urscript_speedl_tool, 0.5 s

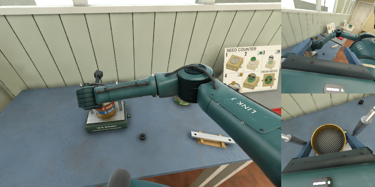R -179 382 430, -11 65 75, 99 1 14, 105. L -297 55 85, 77 16 61, 62 3 -79, 110. Base. Head -8 40. Camera 546, 0 64 77, 100 0 0

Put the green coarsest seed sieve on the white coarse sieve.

speedl(in_tool([0.000, 0.002, -0.072, 0.00, 0.00, 0.00]), a=5) # right
rq_move(12) # right
speedl(in_tool([0.000, 0.000, 0.000, 0.00, 0.00, 0.00]), a=5) # left
rq_move(0) # left
set_base([0.000, 0.000, 0.000])
set_head([0.00, 0.00])
